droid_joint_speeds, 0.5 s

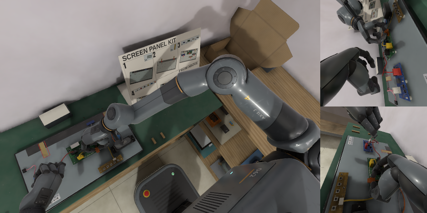R joints 107 10 -128 82 31 10 109, 459 240 33, -27 12 -96, 44 90 -2, 3, tips 16 30 108, 25 56 110, 6 44 68, -13 42 60. L joints -39 50 24 133 83 -34 -81, 458 403 97, 73 19 -66, -41 89 -19, 12, tips 17 -26 108, 26 -67 109, 6 -43 75, -13 -40 67. Torso joints 617. Base. Camera 280 196 733, 27 -38 -89, -54 -82 18

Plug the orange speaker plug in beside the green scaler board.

[0.00, 0.11, 0.18, 0.31, -0.35, -0.74, -0.19, 1.00, 0.000, -0.006, 0.003, 0.000, 0.006, 0.003, 0.000, 0.000, -0.002, 0.000, 0.000, -0.002, 0.00, 0.00, 0.00, 0.00, 0.00, 0.00, 0.00, 0.87, 0.000, 0.000, 0.000, 0.000, 0.000, 0.000, 0.000, 0.000, 0.000, 0.000, 0.000, 0.000, 0.000, 0.000, 0.000, 0.000]
